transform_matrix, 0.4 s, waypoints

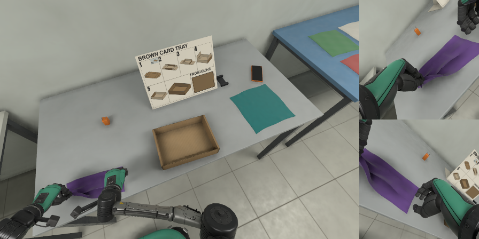R 448 -89 862, 5 0 -100, 100 -2 5, 21, tips 14 28 124, 22 65 125, 4 64 125, -13 65 121, -27 66 110. L 472 121 861, 5 -2 -100, -96 29 -5, 0, tips 15 -46 124, 22 -51 126, 4 -48 125, -13 -47 121, -28 -49 109. Base. Camera 220 -313 1601, 49 -15 -86, -35 -94 -4
right matrix: 0.022 0.999 0.049 0.448 1.000 -0.021 -0.004 -0.089 -0.003 0.049 -0.999 0.862; gripper: 0.021; thumb: 0.014 0.028 0.124; index: 0.022 0.065 0.125; middle: 0.004 0.064 0.125; ring: -0.013 0.065 0.121; little: -0.027 0.066 0.110
left matrix: -0.290 -0.956 0.047 0.472 -0.957 0.289 -0.022 0.121 0.007 -0.051 -0.999 0.861; gripper: 0.000; thumb: 0.015 -0.046 0.124; index: 0.022 -0.051 0.126; middle: 0.004 -0.048 0.125; ring: -0.013 -0.047 0.121; little: -0.028 -0.049 0.109
base: 0.000 0.000 0.000

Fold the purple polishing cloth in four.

right matrix: 0.026 0.999 0.036 0.439 1.000 -0.026 -0.005 -0.082 -0.004 0.036 -0.999 0.843; gripper: 0.020; thumb: 0.015 0.029 0.124; index: 0.021 0.064 0.126; little: -0.028 0.067 0.110
left matrix: -0.282 -0.959 0.035 0.465 -0.959 0.281 -0.012 0.126 0.002 -0.037 -0.999 0.841; thumb: 0.021 -0.086 0.098; index: 0.018 -0.025 0.112; middle: 0.006 -0.035 0.118; ring: -0.013 -0.047 0.122
